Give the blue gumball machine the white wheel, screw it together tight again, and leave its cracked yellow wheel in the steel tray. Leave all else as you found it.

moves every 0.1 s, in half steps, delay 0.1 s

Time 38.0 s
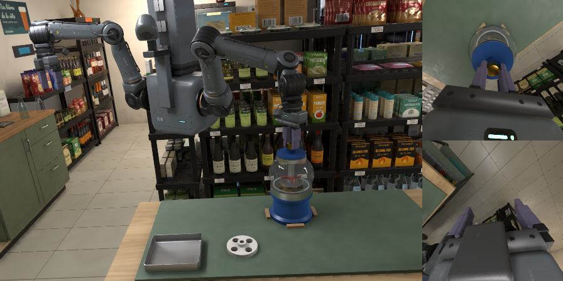C520 R329558592500600500414500552094e386507641 L564612514500600500426500568027e497520548

L500500500500390500500
L500500500499390499500
L501500499500390500500e514480529
L501500499500392500500
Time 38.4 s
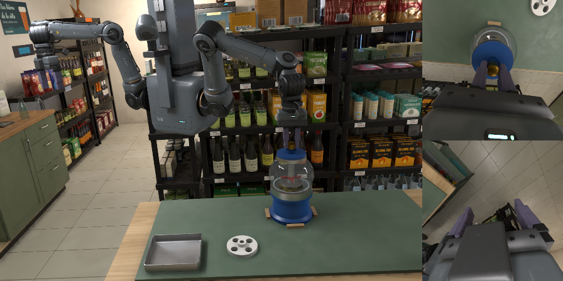C520 R329558592500600500414500552094e386507641 L564612514499600500400499490027e500516554

L501500499500392497500
L501500499500390497500
L501500499499390499500e508492515
L501500499500390500500e500498503
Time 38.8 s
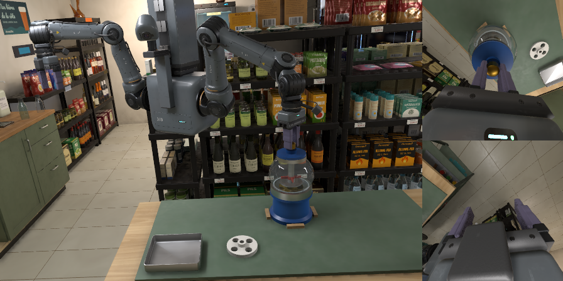C520 R329558592500600500414500552094e386507642 L564612513500600499440499420027e503513559

L501500499501390499500e500500500
L501500499501390499500e497500497
L501500499501392499500e499500499
L501500499501392499500e497502497
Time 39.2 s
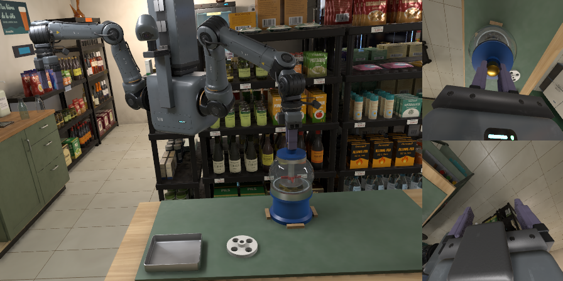C520 R329558592500600500414500552094e386507641 L564612513500600500509500400027e503513559

L500500500500390500500e497502497
L500500500500390500500e500500500
L501500501501390499500e500500497
L500500500500392500500
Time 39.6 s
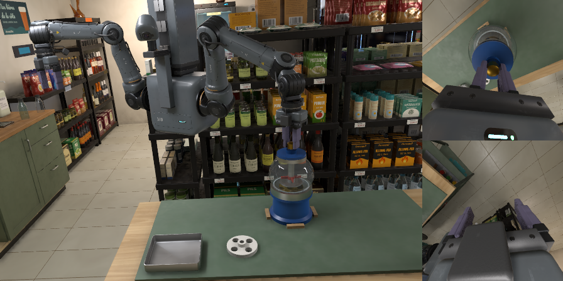C520 R329558592500600500414500552094e386507641 L564612513500600500586500448027e503513559

L500500500500398500521
L500500500500436500500
hold
hold
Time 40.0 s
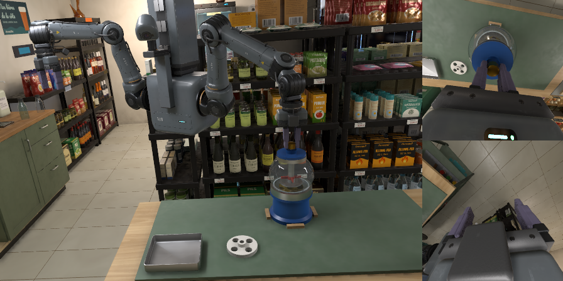C520 R329558592500600500414500552094e387507641 L564612513500600500600500495027e505512562

L500500500500500500500
hold
hold
hold
L500510500
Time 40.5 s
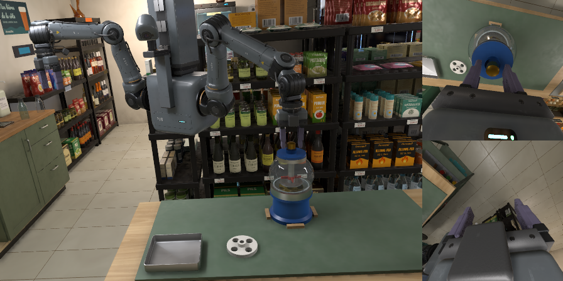C520 R329558592500600500414500552094e387507641 L564612513500600500600500495048e505512562

L500520500
L500520500
L500514500
L500510500
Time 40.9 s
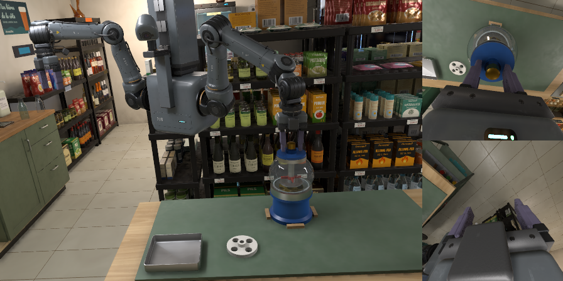C520 R329558592500600500414500552094e387507641 L564615513500600500600500495048e506512560

L500506500500502500476
L500502500500504500500
L500500500500506500500
hold
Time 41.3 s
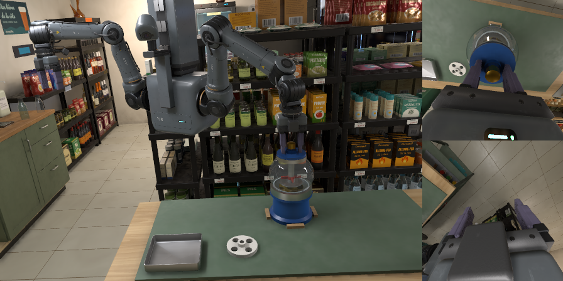C520 R329558592500600500414500552094e387507641 L564616513500600500600500493048e506513559

hold
hold
hold
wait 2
L500496500500496500500
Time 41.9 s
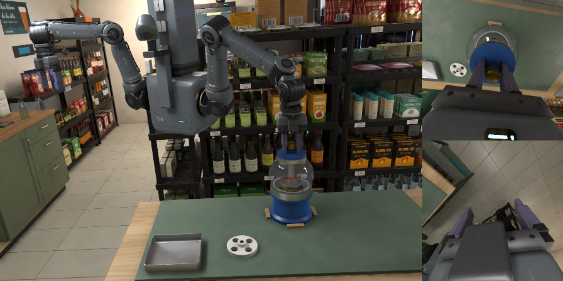C520 R329558592500600500414500552094e387507641 L564616513500600500600500491035e506513559

L500492500500490500500
L500488500500486500500
L500488500500486500500
L500492500
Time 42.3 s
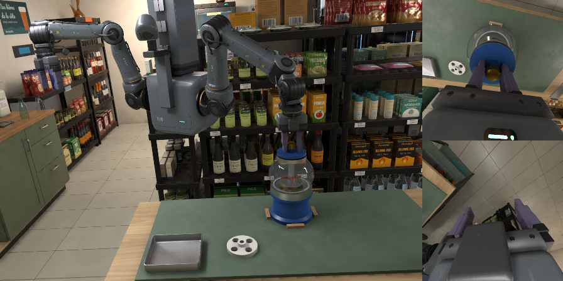C520 R329558592500600500414500552094e387507641 L564615513500600500600500498035e506512560

hold
hold
L500478500
L501454499500502500500
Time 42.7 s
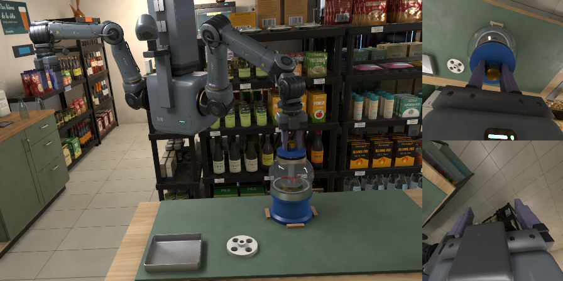C520 R329558592500600500414500552094e387507641 L564614514500600501600500501035e506512562

L504430498500512500500
L511420500500524500500
L531430499500528500500
L551452498500530500500
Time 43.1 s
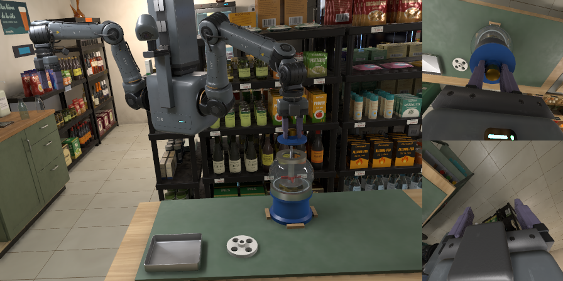C520 R329558592500600500414500552094e386507641 L565600513500600500600500492035e505509566

L566488499500530500500
L575520499500530500500
L579546497500530500500
L581562496500530500500
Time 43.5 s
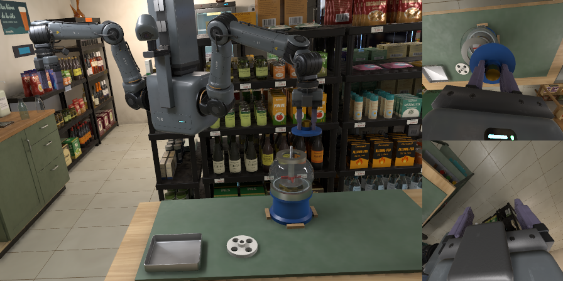C520 R329558592500600500414500552094e387507641 L579597513500600500595500469035e514511563

L582568497499530499500
L582570497499530499500
L578574496499528499500
L572578496500528500500
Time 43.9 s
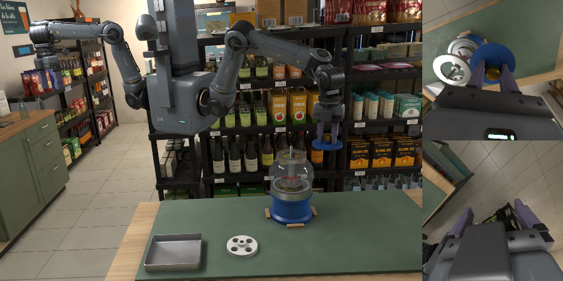C520 R329558592500600500414500552094e386507641 L597611513500600500585500448035e529520553

L568582498501530499500
L562586498499530499500
L561588497499530499500
L562588498499530499500
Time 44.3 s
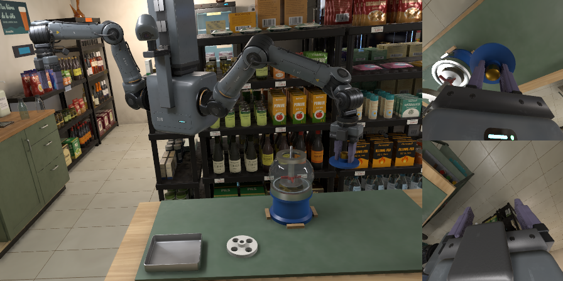C520 R329558592500600500414500552094e386507641 L612630512500600501572501430035e543533545

L561588497499530499500
L561588497499530499500
L561586497499528499500
L562586495499528499500
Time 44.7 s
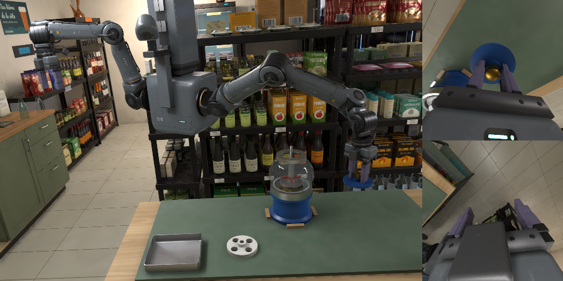C520 R329558592500600500414500552094e386507641 L625649512500600501553500415035e557550542

L559584495500530500500
L557580498500530500500
L545564496499530499500
L532544498499528499500
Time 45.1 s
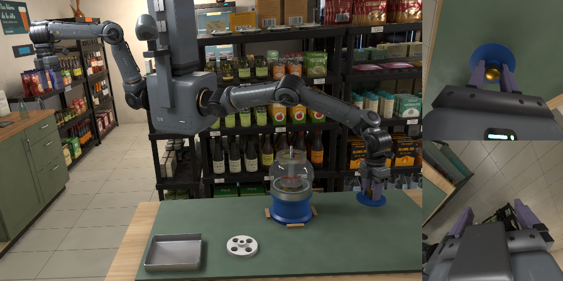C520 R329558592500600500414500552094e386507641 L639670512500600501530501405035e573576548

L521524495499516499500
L513516498
L507508498
L504504498500500500513
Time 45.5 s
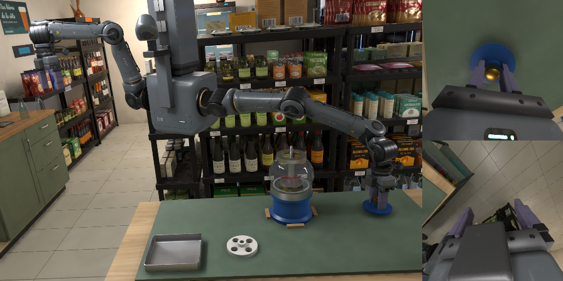C520 R329558592500600500414500552094e387507641 L643675511500600500520500402035e576582551

L503502497
hold
hold
hold
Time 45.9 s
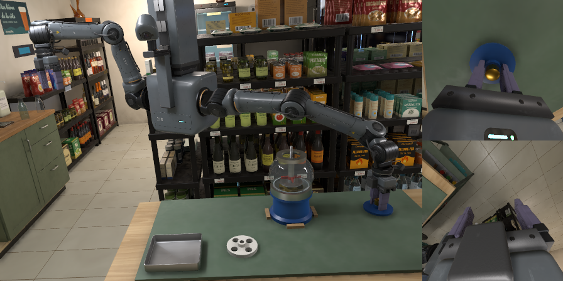C520 R329558592500600500414500552094e387507641 L644676511500600500520500402042e576584551

hold
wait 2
L500480500
L500458500500502500500
L500432500500512500500
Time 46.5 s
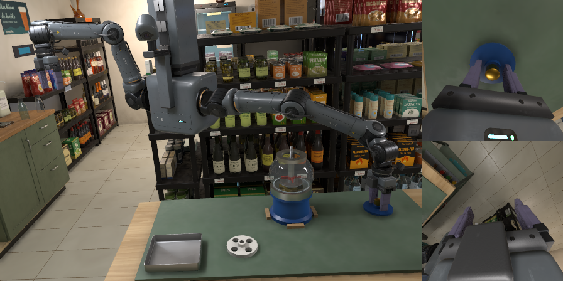C520 R329558592500600500414500552094e386507641 L644673511501600500520500402048e576581551

L494420503500522500486e491454497
L477418501500526500500
L455428501501528501500
L436432501501528501500
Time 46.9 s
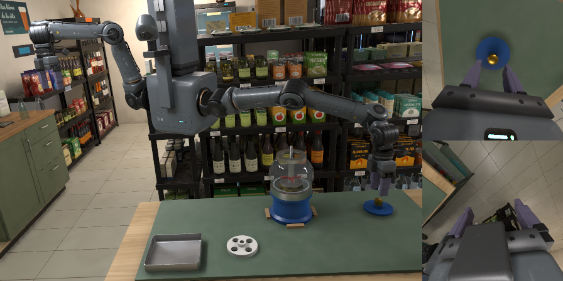C520 R329559592500600500414500552094e386507641 L642658511501600500506500400048e573572549

L425432504501528501500
L419432501499528501500
L421432503500528500500
L421432503501528501500
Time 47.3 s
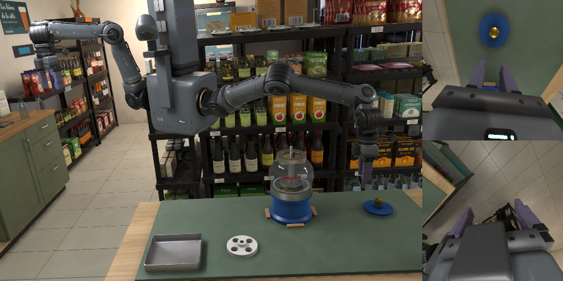C520 R329558592500600500414500552094e386507641 L627643512501600499485499401034e556555538

L421430503501528501500e419444484
L421430503501528501500e421440497
L421430503501528501500e422438507
L421430503501528501500e424442514
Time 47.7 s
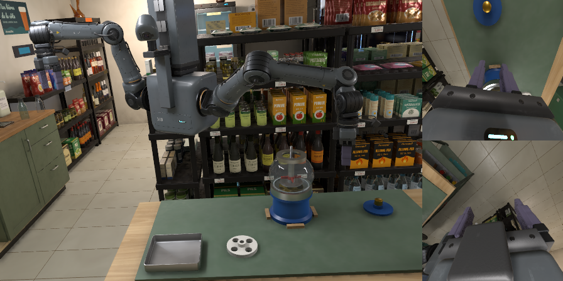C520 R329558592500600500414500552094e386507641 L609627512501600499464499407034e537543534

L421432503501528501500e424442522
L419432504501528501500e427444528
L421430503501528501500e430452531
L424432502501528501500e435452540
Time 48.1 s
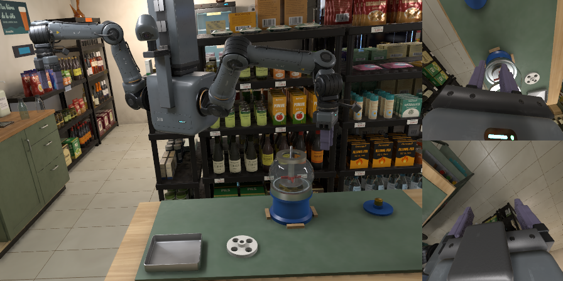C520 R329558592500600500414500552094e386507641 L592612513501600499445499416034e520530538

L425438504501528501500e438458540
L425458504501528501500e436476525
L426484502501526501500e438488519
L436518501501526501500e445496512
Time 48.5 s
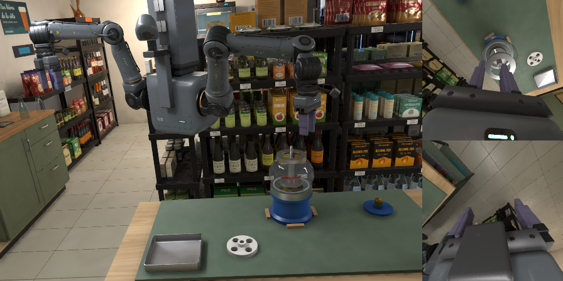C520 R329558592500600500414500552094e386507641 L575599513500600499429500430034e505522545

L451546503500528500500e453512492
L472568501500528500500e468530470
L489578500500528500500
L499568501501528501500
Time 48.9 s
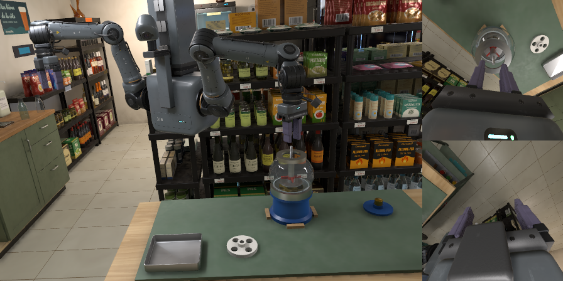C520 R329558592500600500414500552094e386507642 L564610513500600499414500449034e494527541

L500550500500524500500
L501532499500514500500
L500520500
L500510500
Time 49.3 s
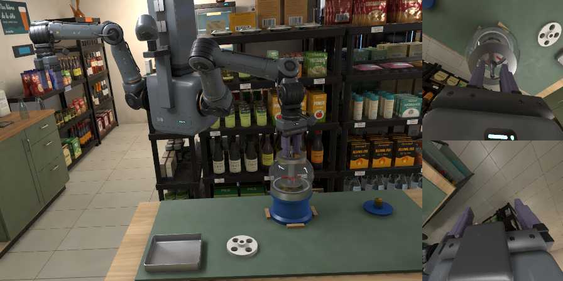C520 R329558592500600500414500552094e386507642 L564620513500600500408500462034e494531537

L500506500500500500523
L500504500500496500500
L500502500500494500520
L500500500500498500500
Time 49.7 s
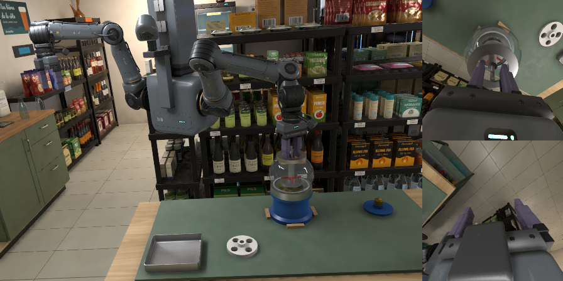C520 R329558592500600500414500552094e386507642 L564621513500600500408500460034e494532536

L500498500500504500500
L500498500500506500500
hold
hold
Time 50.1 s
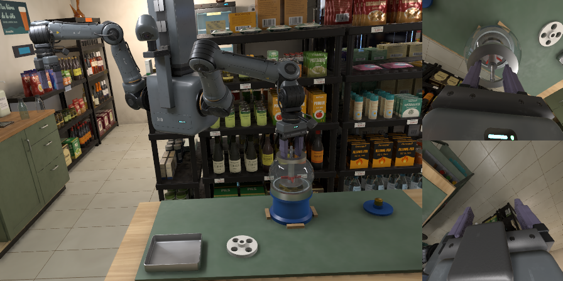C520 R329558592500600500414500552094e386507642 L564621513500600500408500462049e494532536

hold
hold
L500480500
L500458500500502500500
L501432499500512500500
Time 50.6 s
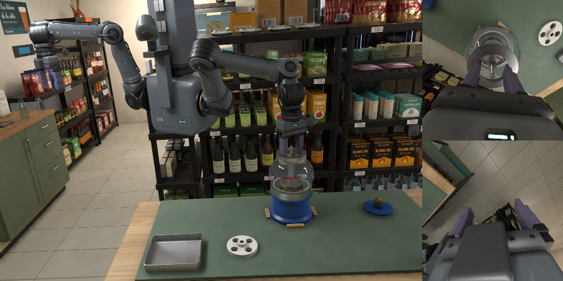C520 R329558592500600500414500552094e386507642 L564617513500600500407500462050e494530538

L500414497500526500500e503462538
L498416484500532500500e512454549
L495434468500532500500e520462543
L491460448500532500500
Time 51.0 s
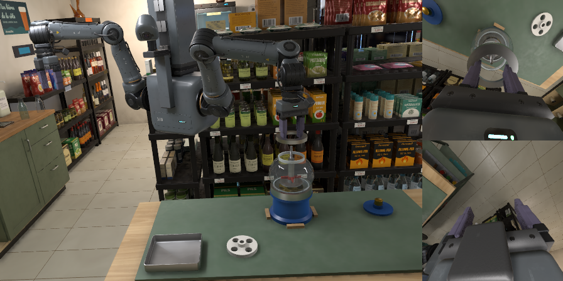C520 R329559592500600500414500552094e386507642 L563600510500600500401500483050e496521547

L489488432500532500500
L488522425500532500500
L486550424499532501500
L486564424499532501500
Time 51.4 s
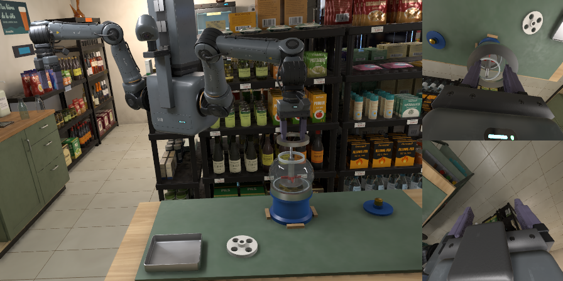C520 R329558592500600500414500552094e386507642 L561601496500600500400500505050e500523544

L488566423500532500500
L486568421500532500500
L486570424497532500500
L491576437497532500500
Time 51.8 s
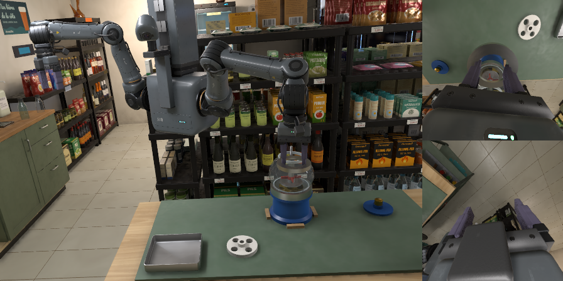C520 R329558592500600500414500552094e386507642 L558616479500600500405500530050e504533534

L493582452500530500500
L495590462500530500500
L495598468497532500500
L496602469499532499500
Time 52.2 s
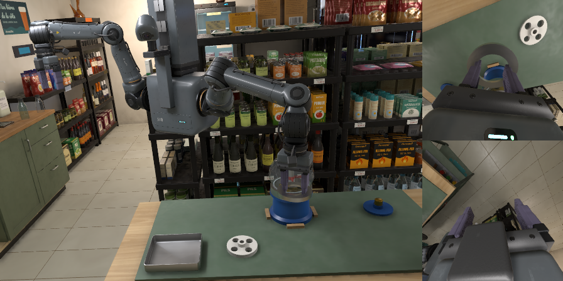C520 R329558592500600500414500552094e386507642 L556635469500600500414499552050e507546525

L496600472500532500500
L496600475500532500500
L498602479500532500500
L498598482499532501500
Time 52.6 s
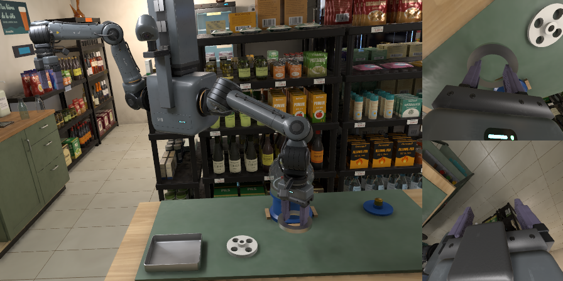C520 R329558592500600500414500552094e386507642 L555657463500600501430499571050e509562518

L498590484497532500500
L498570487499532499500
L497548492500530500500
L500530494500518500500
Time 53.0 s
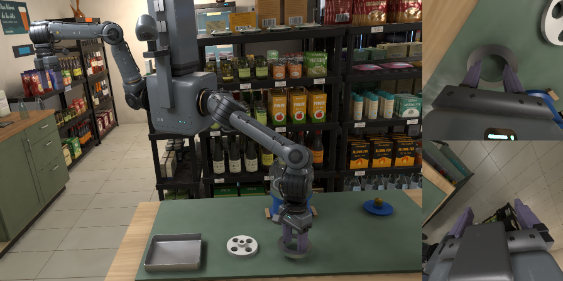C520 R329558592500600500414500552094e386507642 L555675459500600500449500586050e512577514

L500518497
L500510497
L501506499499498501490
L500502500499496501490
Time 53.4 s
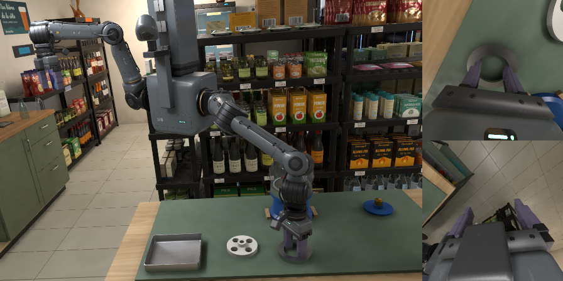C520 R329558592500600500414500552094e386507642 L555679459500600500454500589050e513582514

L500502500500494500490
L500502500500494500500
L500500500500496500490
hold
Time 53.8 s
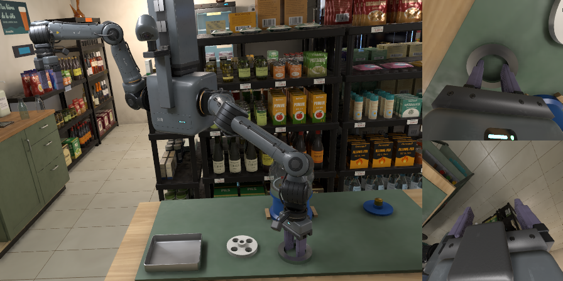C520 R329558592500600500414500552094e386507642 L555679459500600500450500587035e513581514

L500500500
hold
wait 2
L500480500
L500456500500504500500
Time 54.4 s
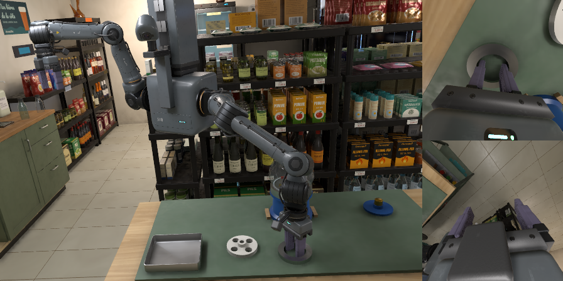C520 R329558592500600500414500552094e386507642 L555679459500600500450500587034e513581514

L500428506500514500500
L500408514501526501500
L503398520501532501500e485432513
L505396524500534500500e487416520
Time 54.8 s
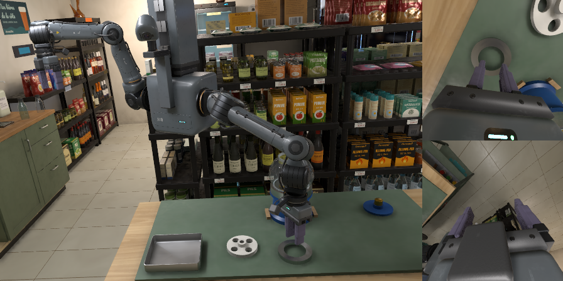C520 R329558592500600500414500552094e386507642 L555664460499600500460500592034e510573515

L505398530500534500500e487414526
L505402538501532499500e488418530
L509404546503532500500e488420536
L509406549503532500500e491424538
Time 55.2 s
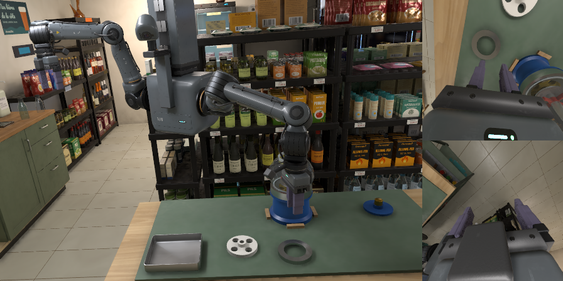C520 R329559592500600500414500552094e386507641 L556639468500600500487500599034e506550523

L510408553500532500500e490426543
L509412558500532500500e489430547
L511416565503534500500e489436547
L512422569503534500500e487442549
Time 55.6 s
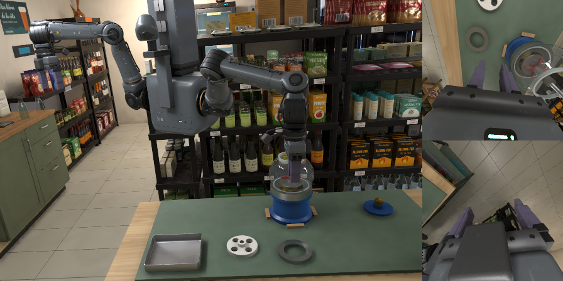C520 R329558592500600500414500552094e386507641 L558619480500600499512501599034e503534533

L514426573500532500500e486446550
L514428576500532500500e488448554
L512436575503532500500e489456550
L512452572503532500500e484470537
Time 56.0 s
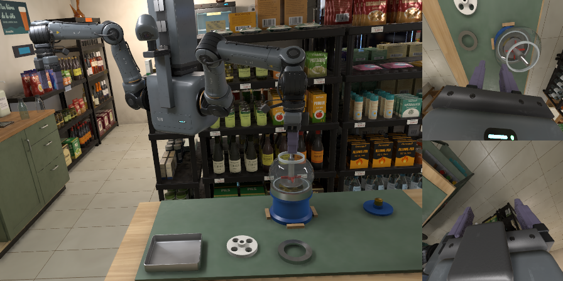C520 R329558592500600500414500552094e386507641 L561604495500600499534501594034e500525542

L512486569501534499500e481484523
L512522566501534499500e476500505
L507554548503532500500
L505576524501532501500
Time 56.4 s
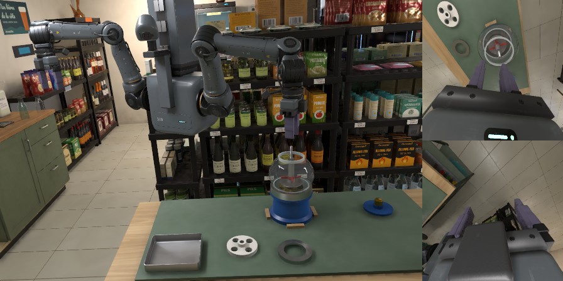C520 R329558592500600500414500552094e386507641 L563601510500600500557500582034e496521547

L502592510500534500500
L500594503500534500500
L500578500500532500500
L500554500500530500500
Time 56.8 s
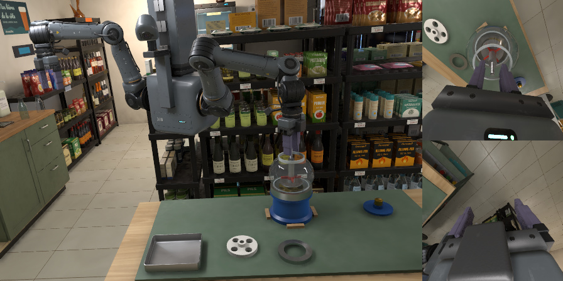C520 R329558592500600500414500552094e386507641 L564620513499600500576500566034e494531536

L500534500500518500500
L500520500
L500512500
L500508500500500500476
